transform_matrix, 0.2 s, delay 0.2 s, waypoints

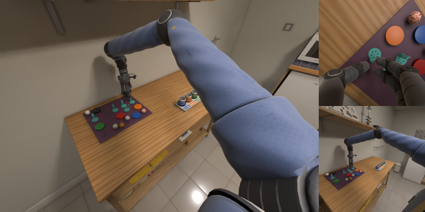R 961 -145 74, -13 -2 -99, -86 49 10, 12, tips 0 -18 176, 15 17 178, -15 17 178. Base. Head -24 40. Camera 136 -38 627, 70 -31 -64, -41 -91 0
matrix: -0.488 -0.864 -0.126 0.961 -0.869 0.494 -0.022 -0.145 0.081 0.099 -0.992 0.074; gripper: 0.012; thumb: 0.000 -0.018 0.176; index: 0.015 0.017 0.178; middle: -0.015 0.017 0.178
base: 0.000 0.000 0.000
head: -0.422 0.695

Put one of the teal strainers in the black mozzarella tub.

matrix: -0.501 -0.856 -0.126 0.962 -0.862 0.506 -0.016 -0.145 0.078 0.101 -0.992 0.062; gripper: 0.000; thumb: 0.000 -0.010 0.177; index: 0.015 0.010 0.178; middle: -0.015 0.011 0.178
base: 0.000 0.001 0.000
